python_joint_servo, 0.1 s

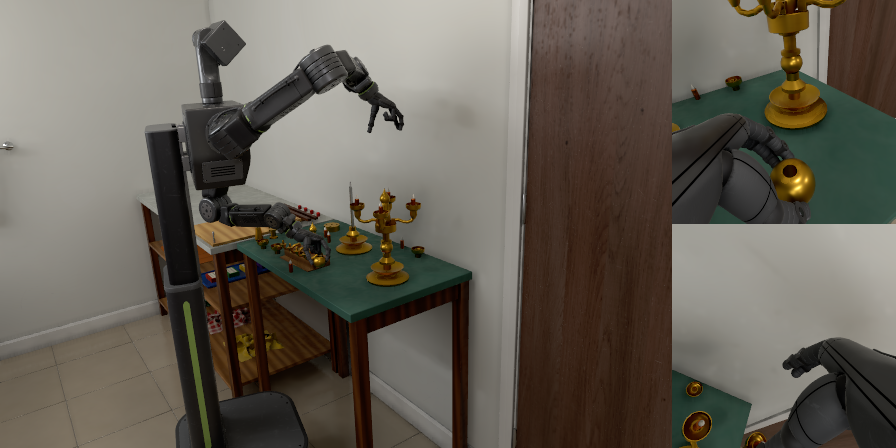R joints 127 32 -113 100 -94 68 -111, 561 -95 482, 0 0 -100, 100 0 0, 81, tips 13 -11 103, 20 89 104, 5 90 105, -8 34 56, -18 33 50. L joints -10 12 -52 112 -21 -52 75, 319 -83 79, 4 -55 -84, -100 -8 0, 35, tips 12 -15 104, 20 -63 105, 5 -63 105, -8 -35 48, -18 -34 44. Torso joints 860. Base. Camera -88 -1663 695, 27 92 -29, 95 -30 -6
right.servo_j([2.214, 0.550, -1.964, 1.747, -1.646, 1.183, -1.930])
right.gripper.move(0.081)
right.move_thumb(0.013, -0.011, 0.103)
right.move_index(0.020, 0.089, 0.104)
right.move_middle(0.005, 0.090, 0.105)
right.move_ring(-0.008, 0.034, 0.056)
right.move_little(-0.018, 0.033, 0.050)
left.servo_j([-0.169, 0.202, -0.907, 1.948, -0.361, -0.913, 1.305])
left.gripper.move(0.035)
left.move_thumb(0.012, -0.015, 0.104)
left.move_index(0.020, -0.063, 0.105)
left.move_middle(0.005, -0.063, 0.105)
left.move_ring(-0.008, -0.035, 0.048)
left.move_little(-0.018, -0.034, 0.044)
torso.move(0.860)
base.move(0.000, 0.000, 0.000)

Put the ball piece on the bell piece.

right.move_thumb(0.013, -0.010, 0.103)
left.servo_j([-0.093, 0.306, -0.840, 2.128, -0.156, -1.034, 1.233])
left.gripper.move(0.021)
left.move_thumb(0.013, -0.033, 0.100)
left.move_index(0.019, -0.054, 0.103)
left.move_middle(0.005, -0.054, 0.102)
left.move_ring(-0.009, -0.035, 0.047)
